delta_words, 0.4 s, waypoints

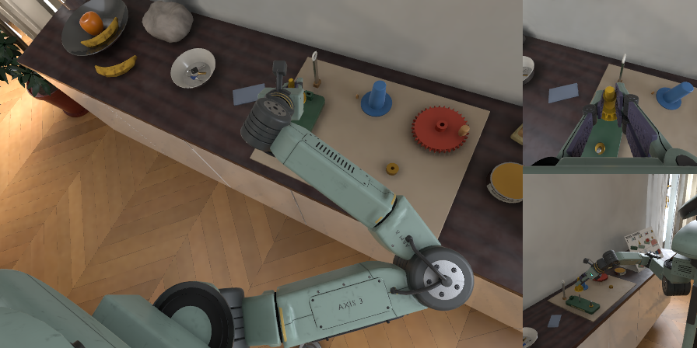R -69 652 455, 13 67 73, 99 0 -17, 18. Base. Camera 816, -20 92 35, 98 21 0

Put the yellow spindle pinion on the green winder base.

R right 1 down 9 close 18 B500500500
